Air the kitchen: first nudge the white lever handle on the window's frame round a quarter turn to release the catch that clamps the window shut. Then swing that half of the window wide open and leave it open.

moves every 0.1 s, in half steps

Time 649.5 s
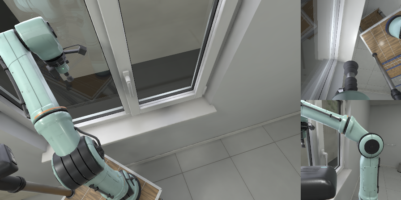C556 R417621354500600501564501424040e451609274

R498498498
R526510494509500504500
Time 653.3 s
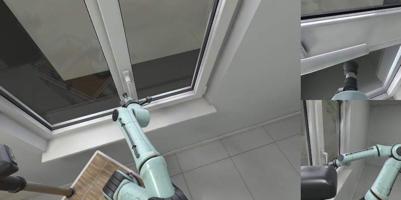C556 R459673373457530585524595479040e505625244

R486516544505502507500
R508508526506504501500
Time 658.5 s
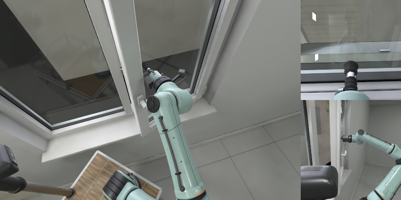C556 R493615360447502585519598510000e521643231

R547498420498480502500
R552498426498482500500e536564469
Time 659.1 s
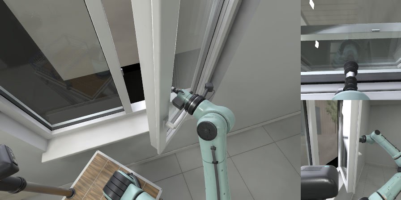C556 R513615336430501571516598514000e534664224

R552498450498484498500e523538505
R542498460498488498500
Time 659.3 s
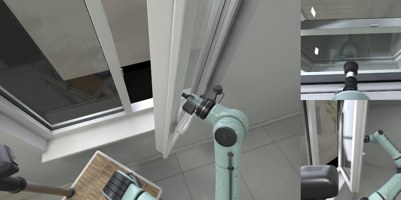C556 R519615331425502567515598514000e537669225

R534498469500492500500
R521496480500494500500
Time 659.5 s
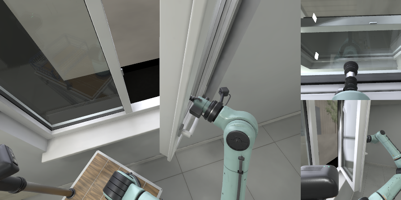C556 R523615328423501564514598515000e539671226

R511496486
R504496493
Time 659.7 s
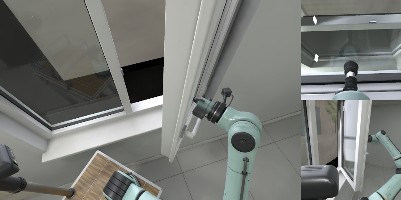C556 R524615327423502563514598515000e540672226

hold
hold
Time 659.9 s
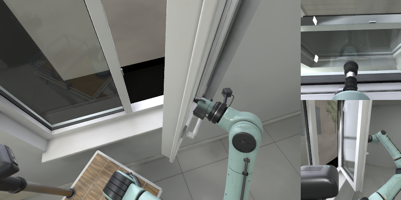C556 R524615327423502563514598515000e540672226

hold
hold
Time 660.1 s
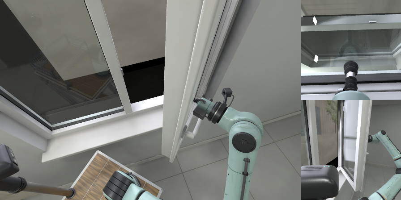C556 R524615327423502563514598515000e540672226

R497496497500500500530
R501496494498502498500
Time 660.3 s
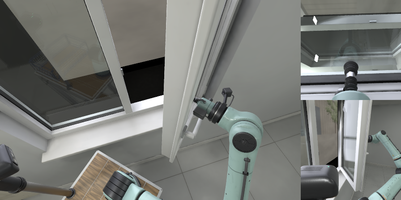C556 R524615327422502563514598515000e540672226

R516496485497508497500
R533496473497518497500
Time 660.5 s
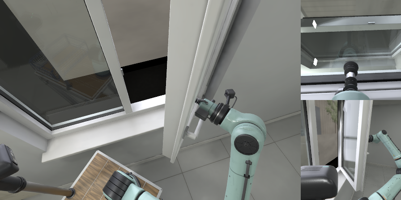C556 R527615325425503566516598513040e539672225

R541498456495526495500
R537500445494532492500
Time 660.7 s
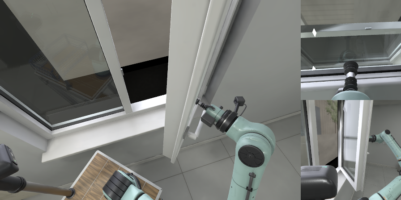C556 R532615320433506574519598510040e536671219

R520498437492536492500
R505498433491536494500
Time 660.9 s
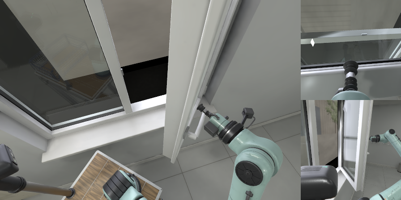C556 R534615313444510582523597503040e529669211

R489498432491536496500
R475498431491536494500
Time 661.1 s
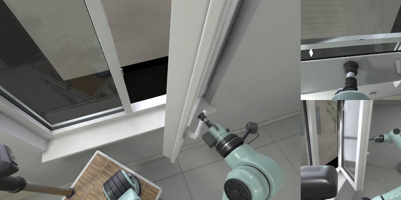C556 R533615305456514589524597497040e519667202

R463498438489536495500e386474425
R459498448489534495500e381472438
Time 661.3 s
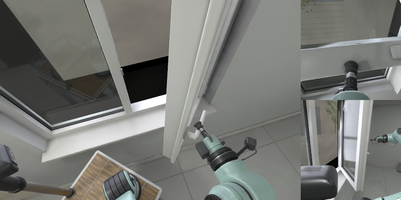C556 R529615299469518593525596489040e507665193

R454498459491534496500
R452498469490536498500
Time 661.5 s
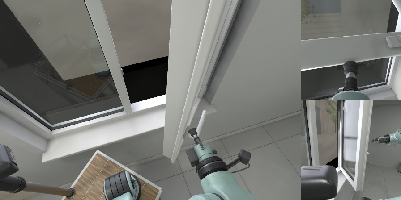C556 R524615294482522596524595483040e493662187

R448498476488536499500
R446498484488534499500
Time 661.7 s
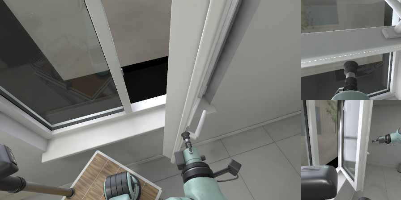C556 R518615292495526596522594475040e479658184

R446498496490534500500
R445498508490536500500
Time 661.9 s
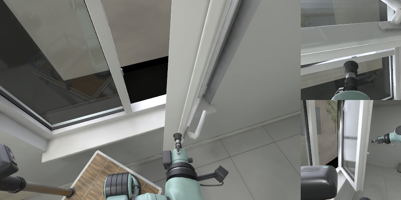C556 R513615292508530595518593469040e466655183

R444498514490536500500
R445498516489534502500
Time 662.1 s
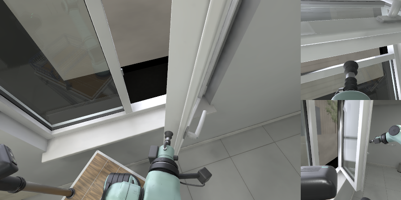C556 R507615293521534592513592463040e451651185

R449498527491534504500
R450500538491534504500
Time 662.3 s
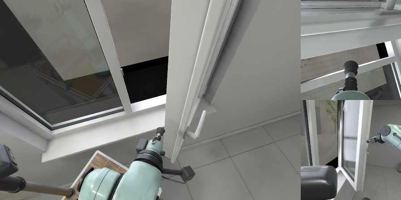C556 R501615297532538587506591458040e439647190

R453500543491536504500
R457498544491536504500
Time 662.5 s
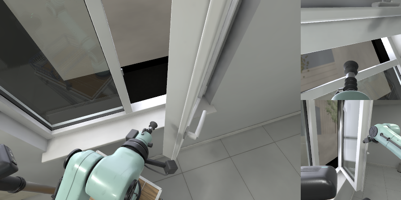C556 R496615302544541580498589455040e426643197

R473498545491534504500
R489498549490534506500
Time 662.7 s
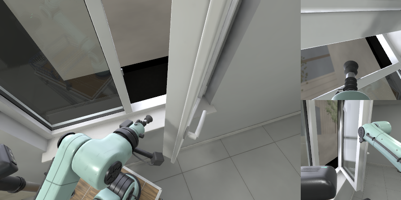C556 R494615307553545572491587452040e417639206

R501498551492534506500
R505500548493532505500e452464594
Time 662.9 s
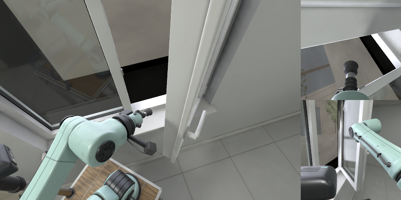C556 R495615313561548563482586451040e411634216

R504500530495520503500
hold
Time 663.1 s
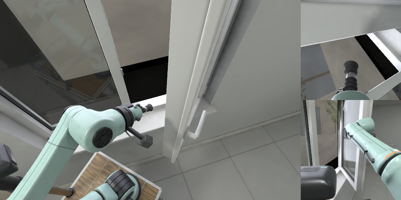C556 R495615316564550559478585451040e407632224

hold
hold
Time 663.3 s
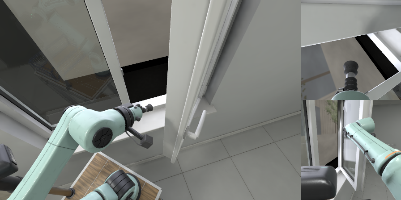C556 R495615316564550559479585451040e407632224

hold
hold
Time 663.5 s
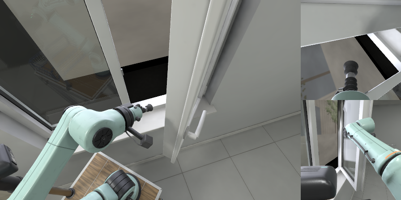C556 R495615316564550559479585451040e407632224

R500498498
R503498497
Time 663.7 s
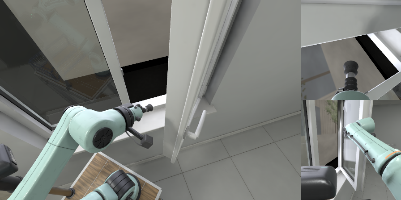C556 R495615315564550559479585451040e407632224

hold
hold
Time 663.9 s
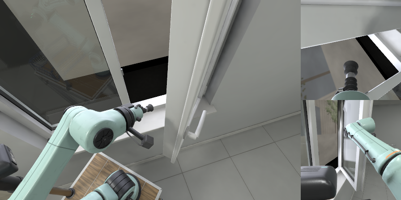C556 R495615315564550559479585451040e407631224

hold
R525500524
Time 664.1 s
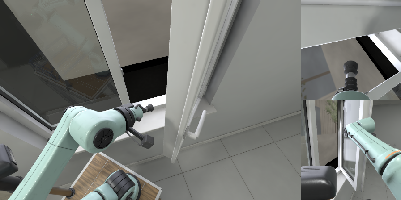C556 R496614316564550559479585451040e407631224

R552500543
R558500523
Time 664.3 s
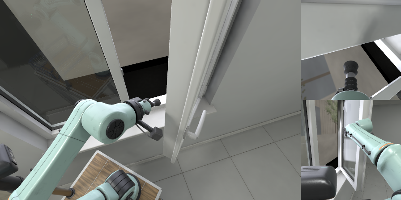C556 R503615321564550559478584451040e411627228

R551498491
R547498472
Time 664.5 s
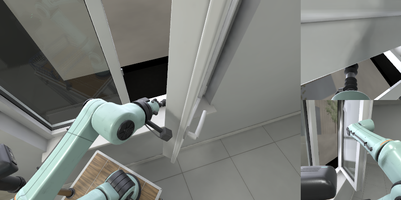C556 R508615319563550559479585451040e414625229

R549498464
R552498461
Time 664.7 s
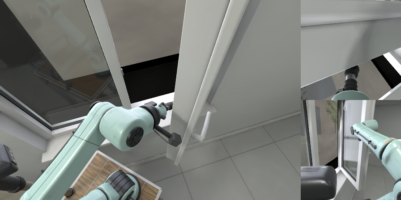C556 R514615315564550559479585451040e417625228

R554500463
R553500465
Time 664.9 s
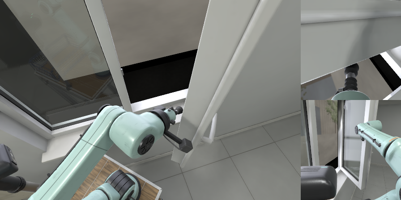C556 R520615311563550559479585451040e419624227

R553498465e522490503
R553498467
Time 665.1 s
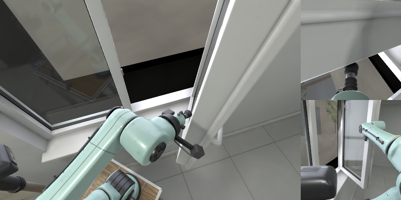C556 R526615308564550559479585451040e422623227

R554498469
R556500472
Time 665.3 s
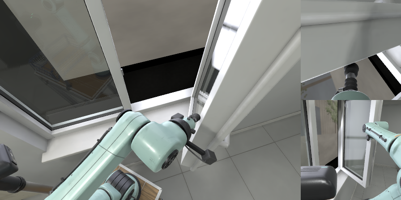C556 R532615305563550559479585451040e425622227

R555498474
R555498475
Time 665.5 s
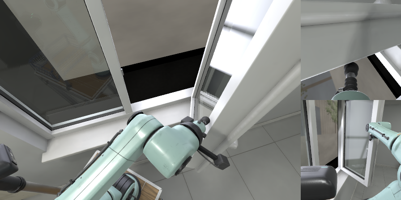C556 R539615302564550559479585451040e429621227

R557498476
R558500478
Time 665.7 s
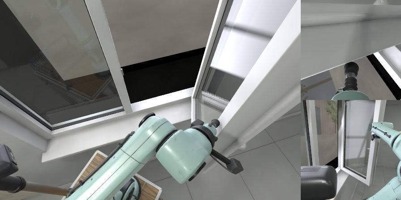C556 R545615299564550559479585451040e434619228

R558498480
R557498482
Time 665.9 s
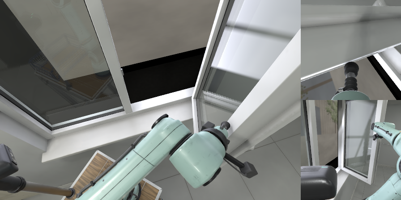C556 R552615298564550559479585451040e438618229

R557500484
R551498485
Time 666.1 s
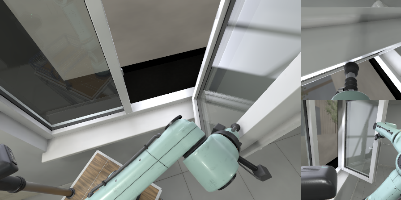C556 R558615296563550559479585451040e443617230

R543498489
R535498491
